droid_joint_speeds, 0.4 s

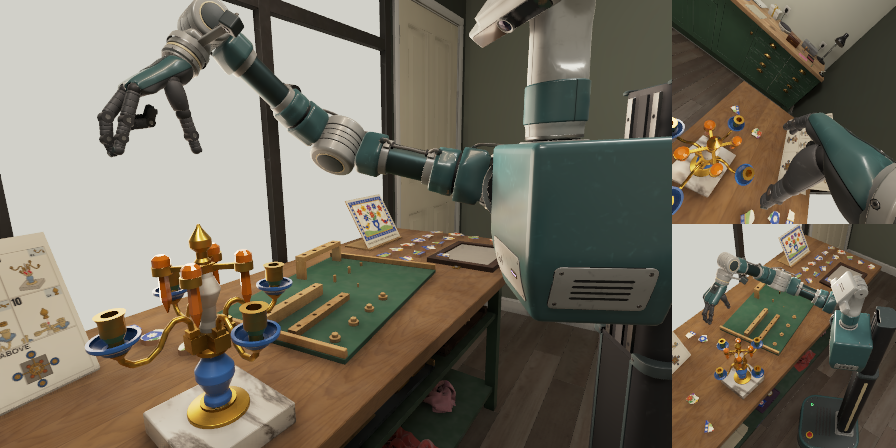R joints 102 13 -55 61 89 -92 -9, 610 49 419, 0 2 -100, 50 87 2, 96, tips 15 -12 123, 24 106 124, 7 107 126, -10 40 66, -21 39 59. Torso joints 630. Base. Camera 248 553 399, 19 -96 -19, -98 -18 -4

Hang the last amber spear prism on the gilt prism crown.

done
